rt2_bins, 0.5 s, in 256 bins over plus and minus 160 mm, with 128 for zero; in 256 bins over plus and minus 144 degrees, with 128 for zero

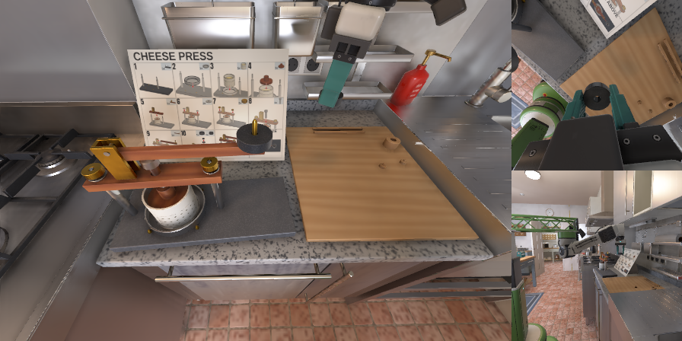R 806 -38 256, 5 7 -100, 75 -66 0, 40. Base. Head -14 48. Camera 519 176 410, 65 -16 -74, -24 -97 0

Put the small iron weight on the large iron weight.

0 99 213 160 128 128 139 176 128 128 128 128 128
